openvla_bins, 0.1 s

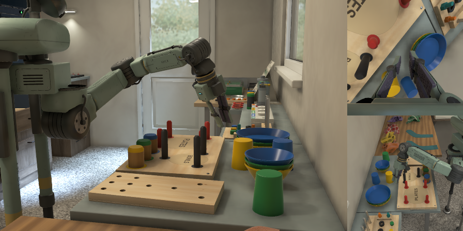R 162 14 1209, 38 86 34, 77 -50 39, 20. Base. Camera 351, -1 -98 -18

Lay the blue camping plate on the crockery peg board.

135 129 128 134 137 120 43 128 128 128
